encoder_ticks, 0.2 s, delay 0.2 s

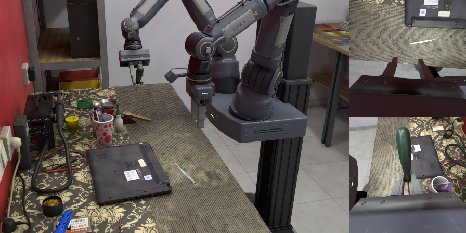R joints -6 33 8 101 29 45 -97, 456 15 241, 0 71 -71, 100 0 0, 17. L joints 46 3 25 111 -23 61 -11, 335 381 234, 0 0 -100, 1 -100 0, 50. Torso joints 498. Base. Camera 671 1456 747, -22 -89 -41, -97 24 1
1977,2418,2144,3193,2375,2559,946,17,2577,2083,2333,3313,1786,2737,1927,50,498,0,0,2048

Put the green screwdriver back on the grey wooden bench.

1978,2419,2144,3192,2375,2561,946,0,2576,2084,2333,3313,1786,2737,1927,50,498,0,0,2048
